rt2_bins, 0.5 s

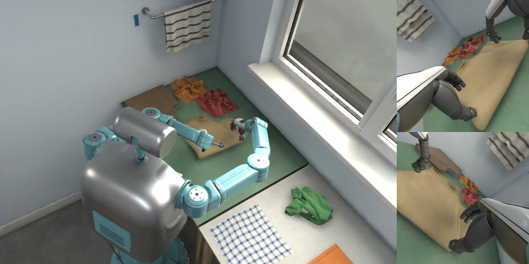R 665 -166 869, 4 7 -100, 52 85 8, 57, tips 15 11 124, 21 83 125, 4 83 125. L 501 -45 875, 5 4 -100, -80 -60 -7, 57, tips 15 -11 125, 21 -83 125, 4 -83 125. Base. Camera -391 -488 2218, 55 29 -78, 50 -86 3

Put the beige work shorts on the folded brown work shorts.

0 129 125 120 127 128 128 102 128 128 128 128 128 128 128 128 128 130 115 116 128 127 177 105 128 128 128 128 128 128 128 128 128 128 128 128
